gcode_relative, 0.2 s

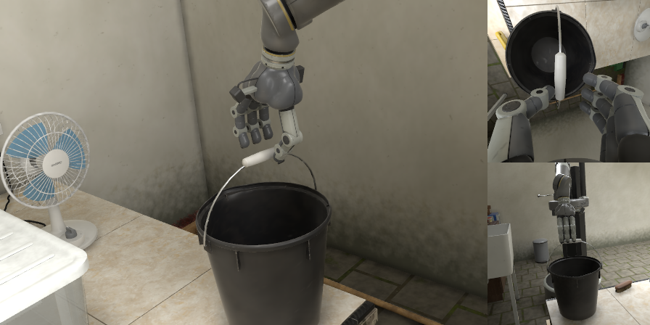R 753 452 408, 24 17 -96, 80 52 30, 49, tips 0 -38 176, 30 34 178, 0 34 178, -30 34 178. Camera -336 520 832, 92 -1 -39, -6 -99 -11

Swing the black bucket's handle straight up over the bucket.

G91 G1 X8.8 Y5.3 Z1.9 A-1.2 B1.5 C-0.3 S47.7
